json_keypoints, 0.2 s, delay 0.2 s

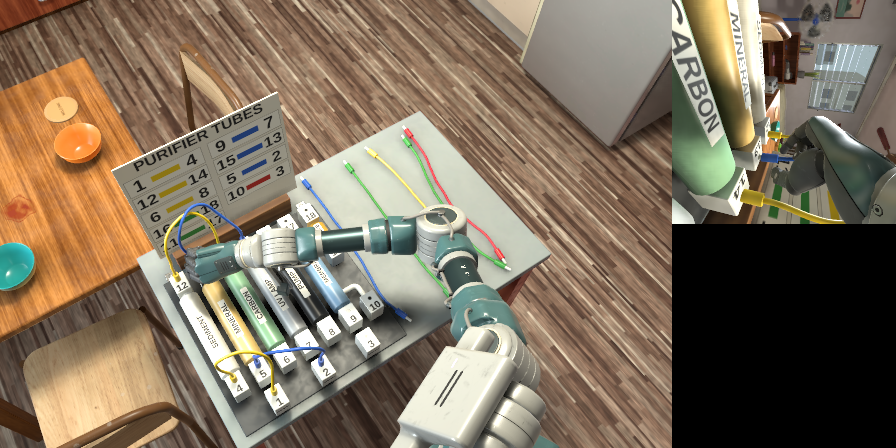R 696 -185 893, 79 -18 -58, 31 94 13, 12, tips 15 28 124, 15 67 125, 6 44 72, -10 41 66, -21 39 62. Base. Camera 132 190 2092, 25 -43 -87, -87 -49 -1
{"arm": {"points": [600.8, -163.1, 962.4, 691.3, -199.8, 890.8, 701.1, -169.6, 894.8], "thumb": [15.2, 28.2, 124.0], "index": [15.3, 66.6, 125.5], "middle": [6.3, 43.7, 72.4], "ring": [-9.8, 40.6, 65.5], "little": [-21.3, 38.6, 62.2]}, "base": [0.0, 0.0, 0.000]}

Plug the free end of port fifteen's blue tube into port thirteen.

{"arm": {"points": [600.9, -163.3, 962.2, 692.4, -196.7, 891.0, 700.1, -173.0, 894.2], "thumb": [15.2, 31.2, 124.0], "index": [16.4, 59.3, 125.6], "middle": [6.4, 43.7, 74.8], "ring": [-9.8, 40.6, 65.6], "little": [-21.3, 38.6, 60.2]}}
